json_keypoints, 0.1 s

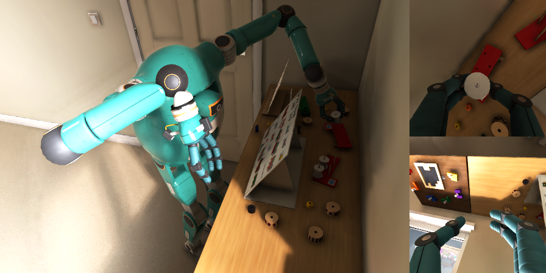R 441 -299 400, 42 -6 -90, -41 88 -25, 44, tips 0 -31 146, 12 30 147, -12 30 147. L 461 464 119, 44 21 -88, -41 -82 -40, 17, tips 0 19 145, 12 -16 147, -12 -15 146. Base. Camera 812 -636 907, -58 52 -62, 73 67 -11
{"right": {"points": [390.4, -291.8, 508.6, 454.3, -326.9, 408.2, 428.3, -271.1, 392.2], "thumb": [0.0, -31.1, 145.8], "index": [11.5, 29.7, 146.6], "middle": [-11.5, 29.6, 147.1]}, "left": {"points": [408.8, 438.7, 224.4, 453.6, 448.4, 112.0, 469.0, 478.6, 126.8], "thumb": [0.0, 18.8, 145.2], "index": [11.5, -15.6, 146.6], "middle": [-11.5, -15.0, 146.2]}, "base": [0.0, 0.0, 0.000]}

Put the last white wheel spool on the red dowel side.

{"right": {"points": [390.0, -291.7, 509.5, 454.1, -326.8, 409.1, 428.1, -270.9, 393.1], "thumb": [0.0, -31.2, 145.7], "index": [11.5, 29.5, 146.5], "middle": [-11.5, 29.7, 147.0]}, "left": {"points": [429.7, 408.2, 227.3, 471.6, 408.9, 114.3, 485.3, 424.3, 121.6], "thumb": [0.0, 2.8, 139.2], "index": [11.5, -2.9, 141.8], "middle": [-11.5, -3.7, 141.9]}, "base": [-0.1, 0.1, 0.000]}
